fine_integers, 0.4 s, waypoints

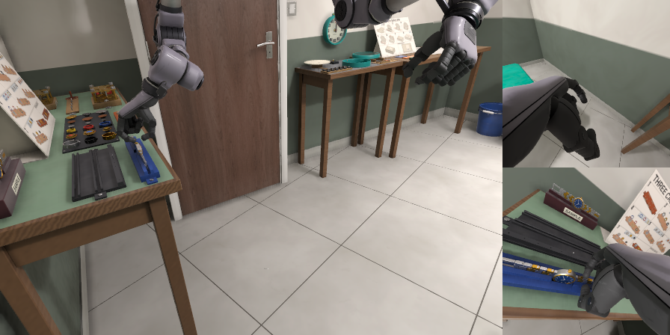R 245 -434 899, 1 -3 -100, -20 -98 3, 4, tips 16 34 109, 22 61 112, 5 44 74, -11 40 66, -27 37 60. L 607 107 1056, -28 -57 -77, -93 35 7, 32, tips 15 -14 109, 24 -79 111, 5 -43 74, -11 -40 66, -27 -38 59. Base. Camera 1064 -370 1197, -85 26 -47, 32 94 -6
24515,-43405,89895,30949,-3081,194,351,1586,3365,10866,2207,6083,11164,500,4350,7416,-1131,4006,6564,-2701,3746,5971,60748,10693,105588,14481,-20432,4301,3200,1517,-1393,10938,2378,-7856,11063,500,-4330,7415,-1128,-3981,6589,-2712,-3796,5921,0,0,0

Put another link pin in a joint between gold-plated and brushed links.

27094,-48894,90564,30981,-3074,152,340,1596,3372,10866,2218,6029,11052,500,4351,7427,-1158,4047,6490,-2720,3708,5954,60752,10654,105618,14475,-20422,4307,3241,1525,-1385,10945,2337,-7883,11036,500,-4330,7426,-1134,-3980,6599,-2719,-3794,5929,3,-10,-2
